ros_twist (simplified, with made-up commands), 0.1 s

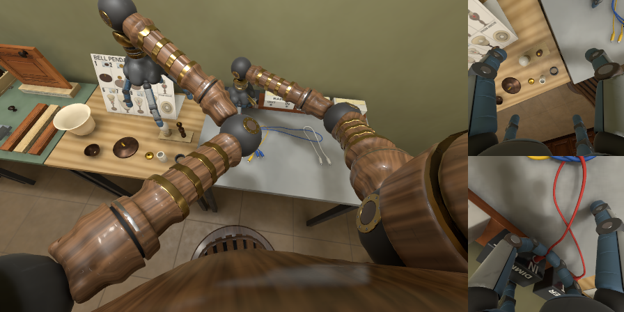R 795 -178 38, 20 -7 -98, 32 95 0, 2, tips 0 -10 163, 118 0 176, 2 11 163, -119 0 175. L 656 166 288, 0 0 -100, 0 -100 0, 195, tips 0 110 179, 110 0 179, 0 -110 179, -110 0 179. Base. Camera 99 -14 800, 47 -8 -88, -18 -98 0

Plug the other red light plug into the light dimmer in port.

right_twist: {linear: {x: -0.019, y: 0.004, z: 0.003}, angular: {x: 0.00, y: 0.00, z: 0.00}}
right_gripper: {position: 0.000}
right_thumb: {thumb_x: 0.000, thumb_y: 0.000, thumb_z: 0.000}
right_index: {index_x: 0.000, index_y: 0.000, index_z: 0.000}
right_middle: {middle_x: 0.000, middle_y: 0.000, middle_z: 0.000}
right_ring: {ring_x: 0.000, ring_y: 0.000, ring_z: 0.000}
left_twist: {linear: {x: 0.000, y: 0.000, z: 0.000}, angular: {x: 0.00, y: 0.00, z: 0.00}}
left_gripper: {position: 0.195}
left_thumb: {thumb_x: 0.000, thumb_y: 0.000, thumb_z: 0.000}
left_index: {index_x: 0.000, index_y: 0.000, index_z: 0.000}
left_middle: {middle_x: 0.000, middle_y: 0.000, middle_z: 0.000}
left_ring: {ring_x: 0.000, ring_y: 0.000, ring_z: 0.000}
cmd_vel: {linear: {x: 0.000, y: 0.000}, angular: {z: 0.00}}
